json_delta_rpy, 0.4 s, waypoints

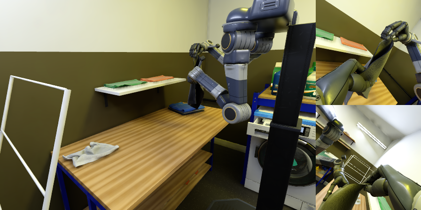R 459 -126 1354, 0 67 -74, -1 74 67, 0, tips 14 40 125, 19 53 126, 5 51 125, -13 47 121, -27 49 109. L 390 -73 1209, -9 -92 -37, -98 15 -13, 0, tips 15 -39 125, 21 -53 126, 4 -51 126, -13 -47 122, -27 -49 109. Base. Camera -153 973 1354, 64 -72 -28, -75 -66 -3

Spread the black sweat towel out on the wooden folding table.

{"right": {"position": {"x": -1.5, "y": -5.2, "z": -5.3}, "rotation": {"roll": 0.0, "pitch": 0.1, "yaw": -12.9}, "thumb": {"thumb_x": 4.2, "thumb_y": 32.2, "thumb_z": -15.5}, "index": {"index_x": 0.3, "index_y": -19.8, "index_z": -7.9}, "middle": {"middle_x": 0.3, "middle_y": -7.9, "middle_z": -4.1}, "ring": {"ring_x": 0.0, "ring_y": -0.1, "ring_z": 0.0}, "little": {"little_x": 0.1, "little_y": 0.0, "little_z": 0.0}}, "left": {"position": {"x": 7.0, "y": 26.6, "z": 9.6}, "rotation": {"roll": 9.1, "pitch": -7.8, "yaw": 3.7}, "thumb": {"thumb_x": 3.9, "thumb_y": -32.2, "thumb_z": -15.6}, "index": {"index_x": -1.1, "index_y": 18.2, "index_z": -8.0}, "middle": {"middle_x": 0.6, "middle_y": 10.0, "middle_z": -5.5}, "ring": {"ring_x": 0.0, "ring_y": -0.7, "ring_z": -0.1}, "little": {"little_x": 0.1, "little_y": 0.1, "little_z": 0.0}}, "base": {"forward": 0.0, "left": 0.2, "turn_left": 0.0}}
